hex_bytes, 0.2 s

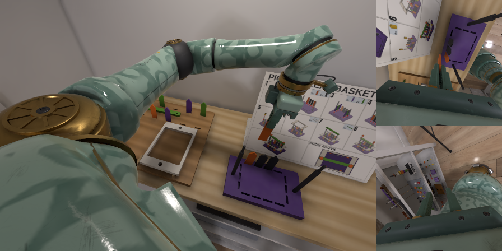R 241 833 -274, 21 76 62, -37 65 -67, 34. L 245 346 335, -2 100 0, -31 -1 -95, 4. Base. Head 54 47. Camera 1370, 0 73 69, 100 0 0

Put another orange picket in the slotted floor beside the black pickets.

800800800800800800B17A438E5807800800800FFF800800800800800
